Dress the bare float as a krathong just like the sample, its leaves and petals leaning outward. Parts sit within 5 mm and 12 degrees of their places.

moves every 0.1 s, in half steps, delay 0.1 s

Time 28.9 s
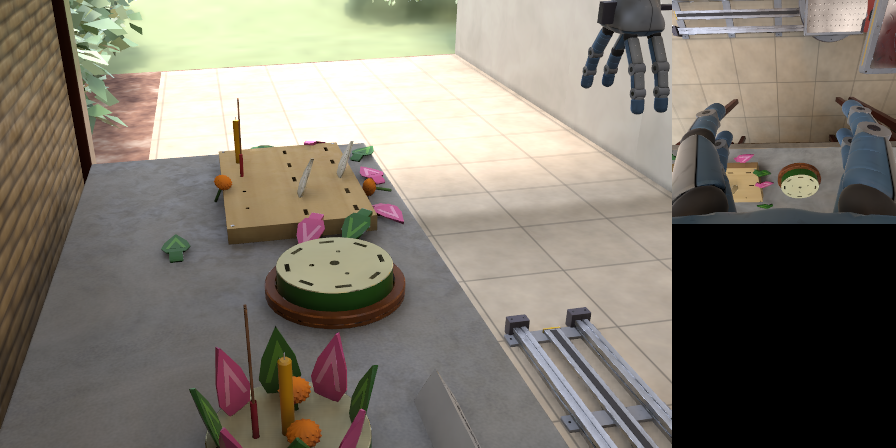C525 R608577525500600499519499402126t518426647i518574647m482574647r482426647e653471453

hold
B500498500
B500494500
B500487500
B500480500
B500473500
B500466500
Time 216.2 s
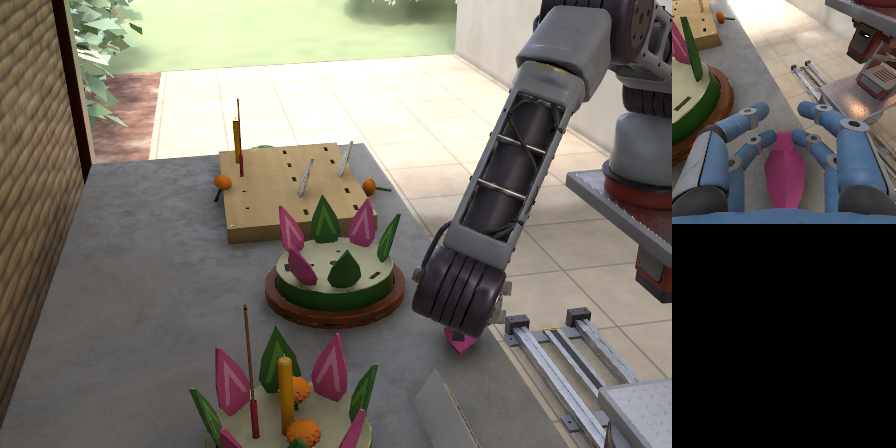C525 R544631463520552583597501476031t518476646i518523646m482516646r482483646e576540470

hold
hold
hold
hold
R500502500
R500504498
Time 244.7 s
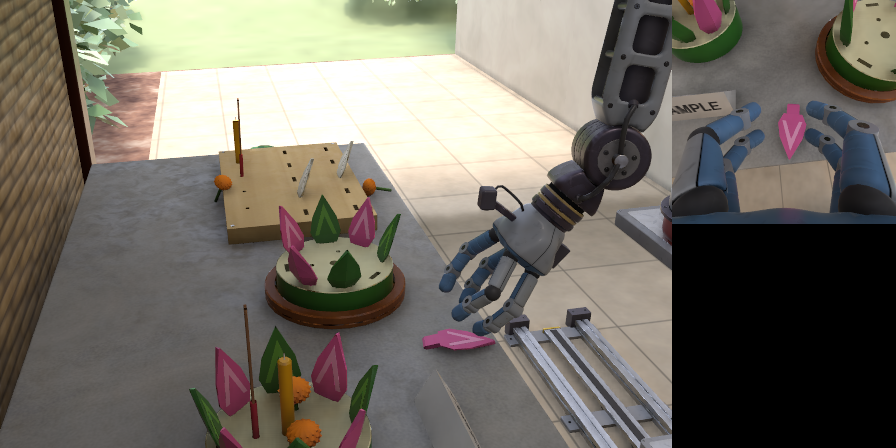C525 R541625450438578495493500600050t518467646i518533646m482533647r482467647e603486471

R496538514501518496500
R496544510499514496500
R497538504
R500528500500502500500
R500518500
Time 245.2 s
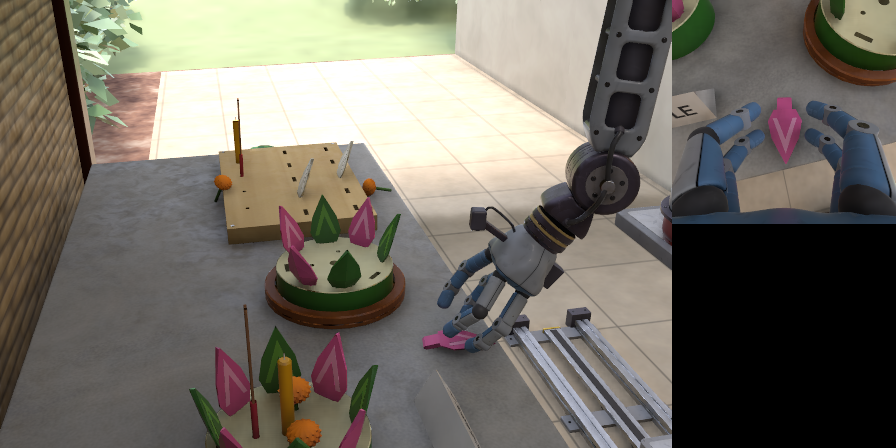C525 R541633452440580501502500600050t518467646i518533646m482533647r482467647e596492465

R500508500
hold
hold
Rm500501500r500510500
Rm500496500r500509502
Rm500490502r500509502
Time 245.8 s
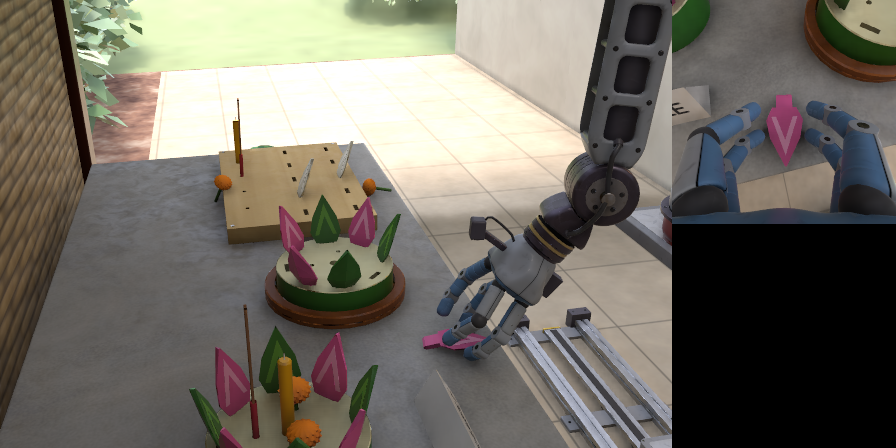C525 R541635452439579501502500600050t518467646i518533646m482533647r482472647e595493465

Rm500492502r500509501
Rm500490501r500509501
Rm500489500r500511500
Rm500488500r500511499
Rm500487499r500511499
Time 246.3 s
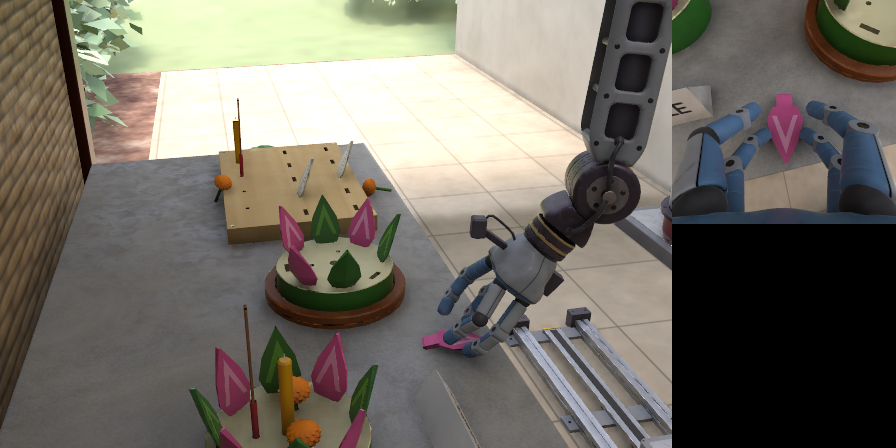C525 R541634452439580501502500600050t518467646i518533646m482526650r482476651e595492465

hold
Rr500512498
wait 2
R500502500
R504496501
R504486501
R502476500498502500500
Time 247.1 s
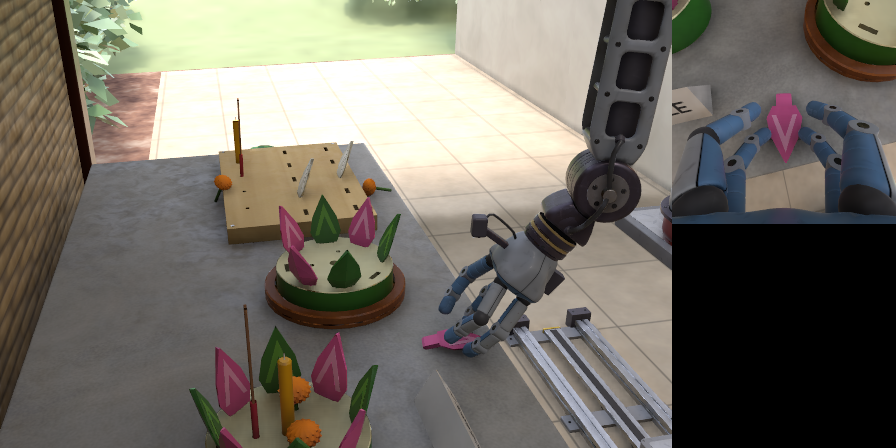C525 R541634452440580501502500600050t518467646i518533646m482525651r482476651e597491466

R500466500488512498500m500488497
R500464502479526495500
R498460502469540491500
R496458501463548488500
R498456502459554487500
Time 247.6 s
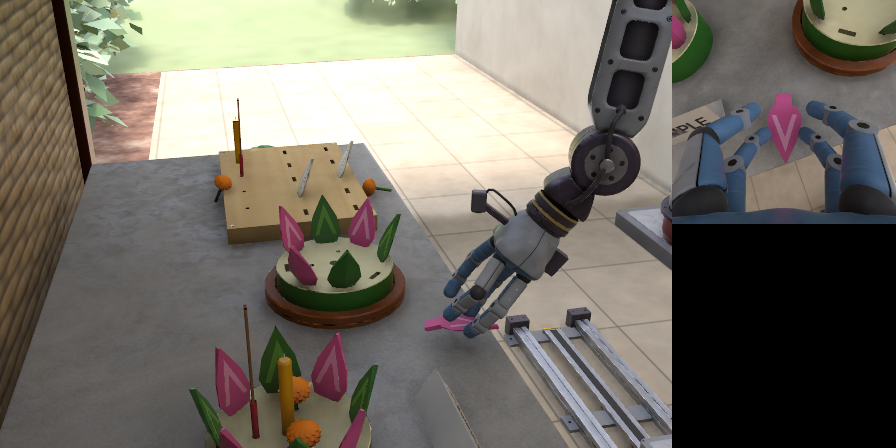C525 R541624452444583500527519594050t518467646i518533646m482525651r482476651e604484474

R497458504460556485500
R497460504462556486500
R495462503462556486500
R497466504464556486500
R495468503466556484500
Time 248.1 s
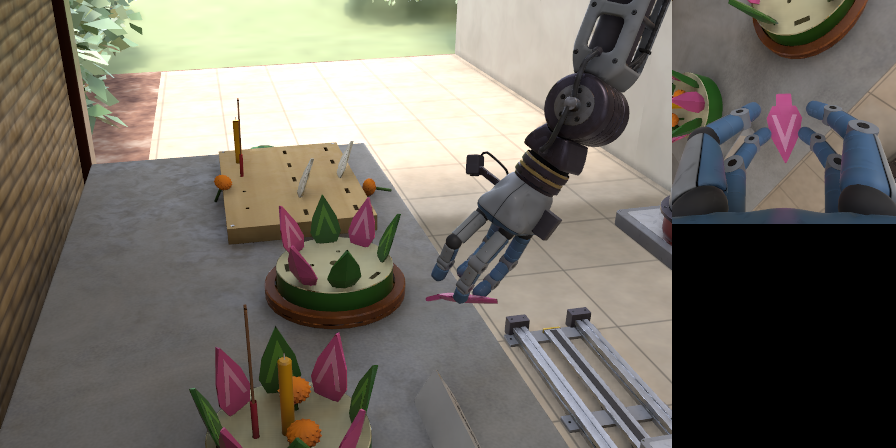C525 R541615452451587497566539564050t518467646i518533646m482525651r482476651e612479483

R497470504468556485500
R498470502468556485500
R497470504470556485500
R495470505470558483500
R495470503471562481500
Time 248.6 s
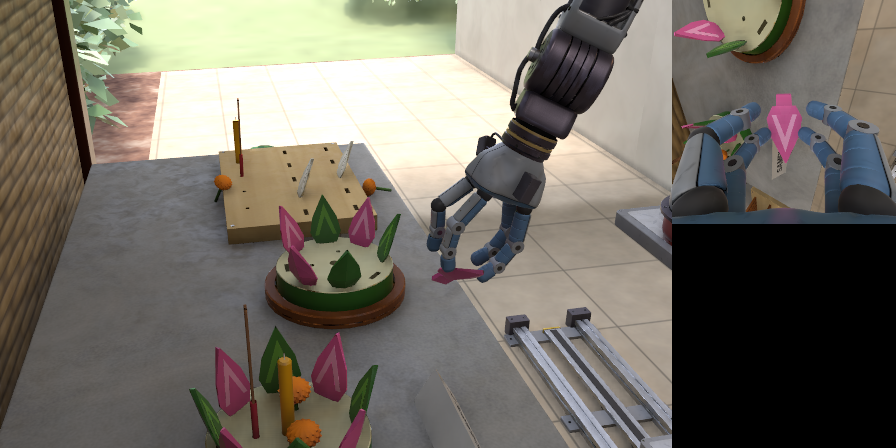C525 R540607453460591494590541514050t518467646i518533646m482525651r482476651e617476488

R495470503471564481500
R495472503473562481500
R495472505475562482500
R493472505477564482500
R493472505477564482500
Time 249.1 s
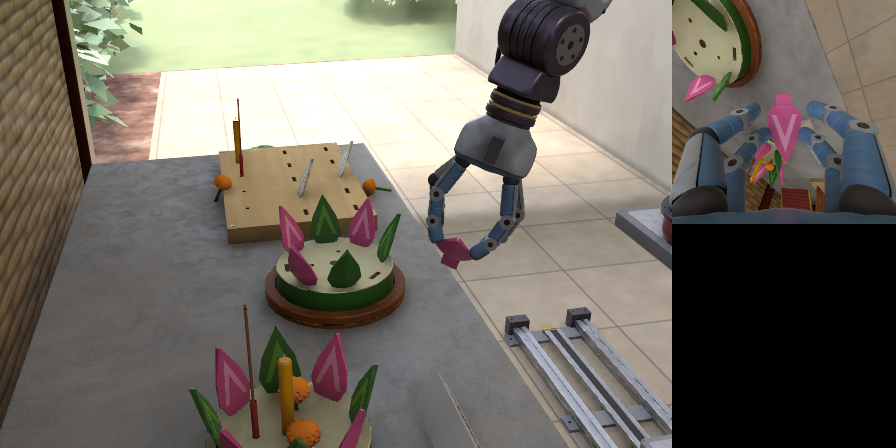C525 R539599454470595491584521451050t518467646i518533646m482525651r482476651e619475491

R493474507479564480500
R492474509479564480500
R491474507481564479500
R489474508483564479500
R489476508483564479500
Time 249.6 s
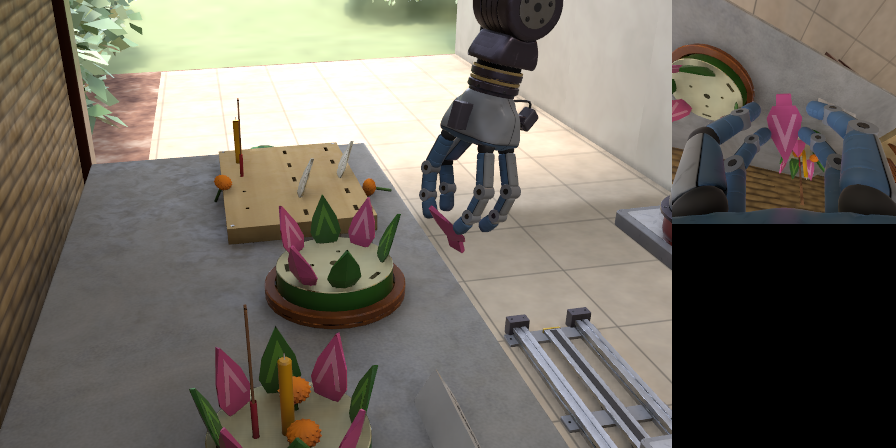C525 R537593456480597488551500414050t518467646i518533646m482525651r482476651e619475493

R490476511485566479500
R488478510487566478500
R486478510489566478500
R486480512489564478500
R486480512489564478500
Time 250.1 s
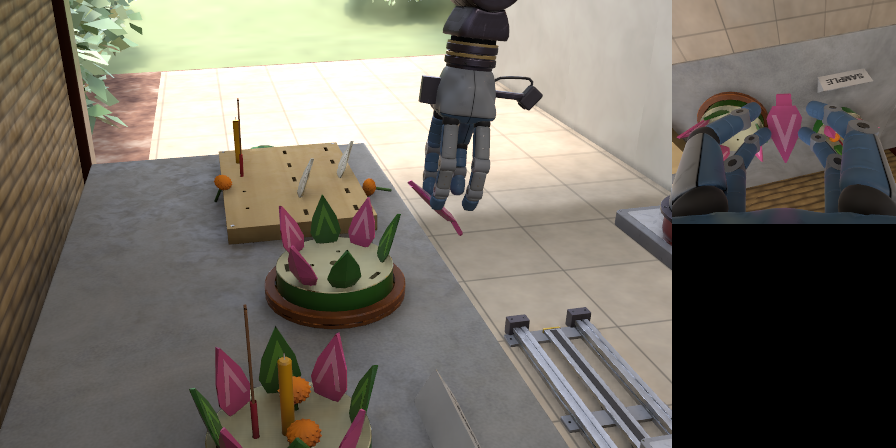C525 R534587458491598485489484402050t518467646i518533646m482525651r482476651e616476494

R484482514492566476500
R484484514494566477500
R481488515496566477500
R479490517496566477500
R477492519498566475500
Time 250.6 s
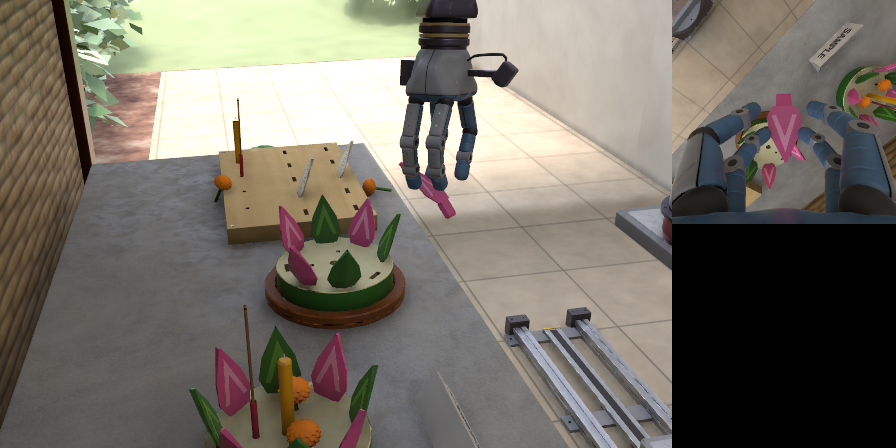C525 R531584461500598482439485422050t518467646i518533646m482525651r482475651e611477495

R479494519498564475500
R479500519500564474500
R479504519502566474500
R477506517504566474500
R479508517504564474500
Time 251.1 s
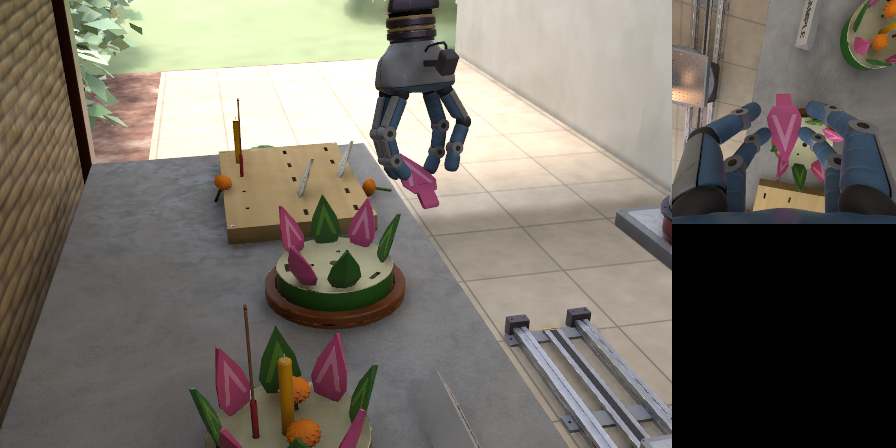C525 R526583466510597479405503468050t518467646i518533646m482525651r482475651e602481496

R479512517506564475500
R479514519508564473500
R479514517508564473500
R481518517510564473500
R483518516510564473500
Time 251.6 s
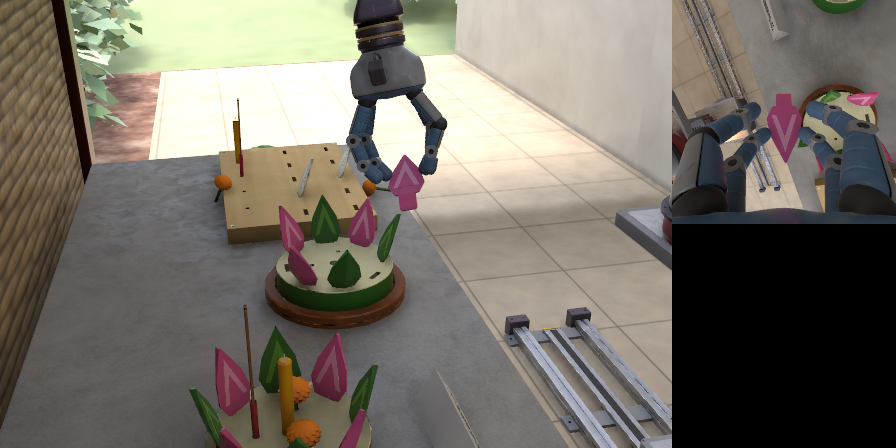C525 R521586470520595476406526523050t518467646i518533646m482525651r482475651e592486498

R482522513513564472500
R482522513515562472500
R482524513515562470500
R484526514517562470500
R486528514517562470500
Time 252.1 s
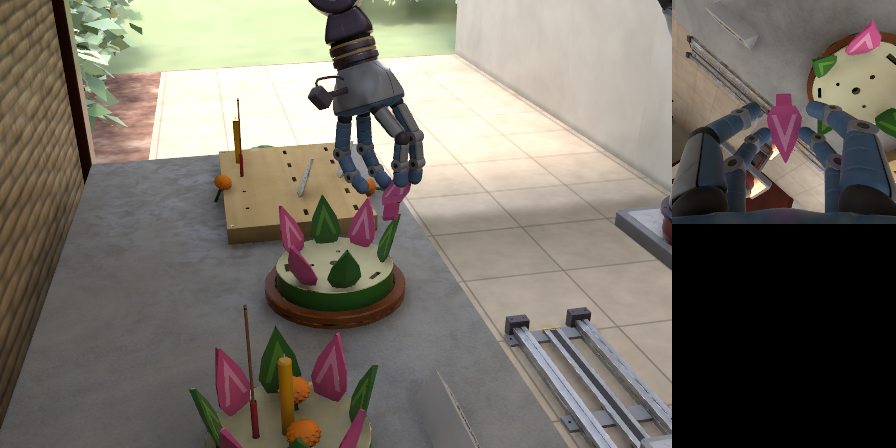C525 R517591474530592473441540570050t518467646i518533646m482525651r482475651e581493499

R486528512519560471500
R486530512521560471500
R486534510523558469500
R488534510523558469500
R489538508523558469500
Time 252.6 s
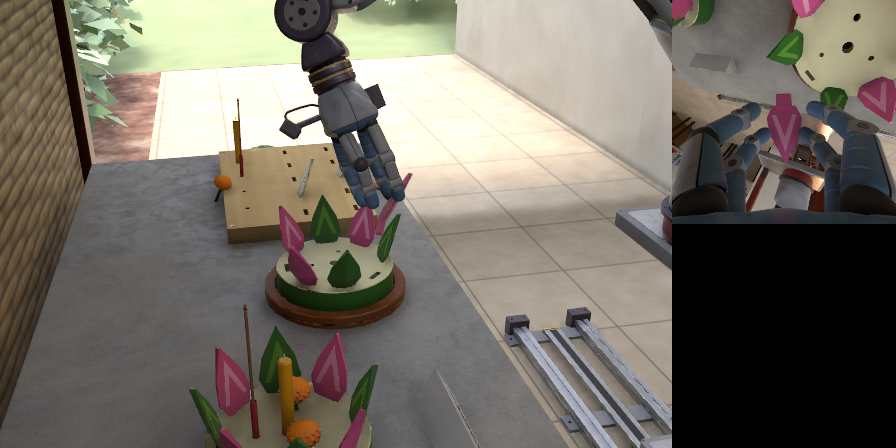C525 R514599477539587471495533594050t518467646i518533646m482525651r482475651e572501500

R491538509525558470500
R491538507525554470500
R493538505525548472500
R495536503520540477500
R498532502517532482500
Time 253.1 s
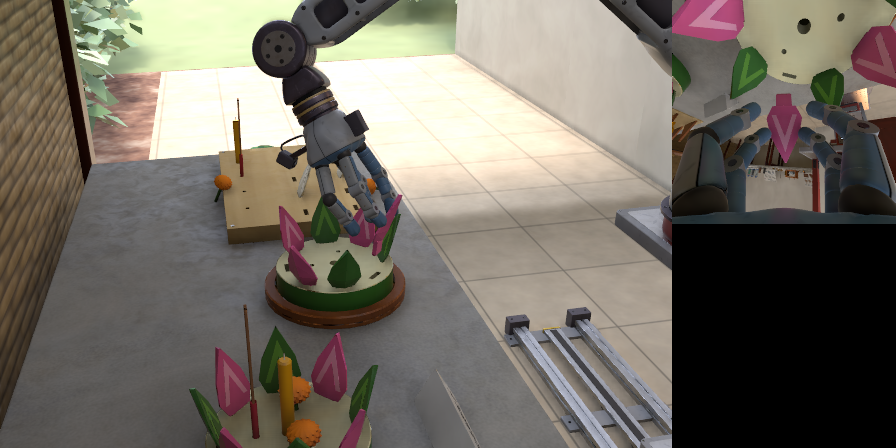C525 R512608478548582469544508589050t518467646i518533646m482525651r482475651e563510502

R498526502510520489500
R498522500505508495500
R500516500
hold
hold
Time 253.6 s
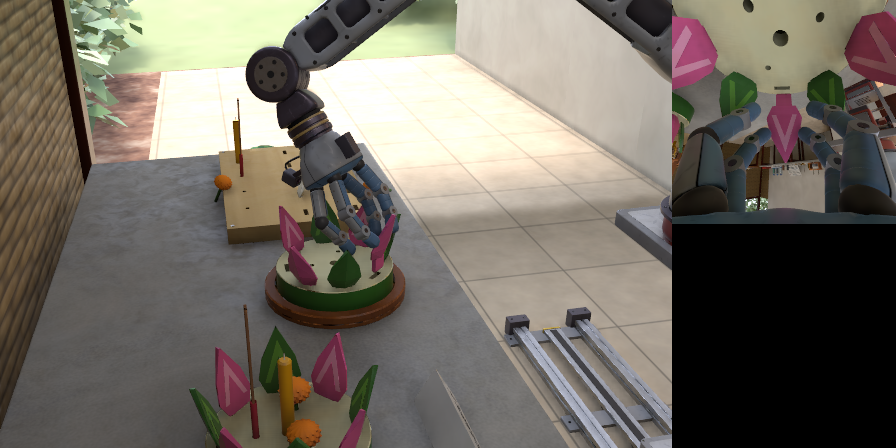C525 R511614479550581468555499584050t518467646i518533646m482525651r482475651e561513502

hold
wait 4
R496502501
R493502503500502498500
R491504505
R491504505
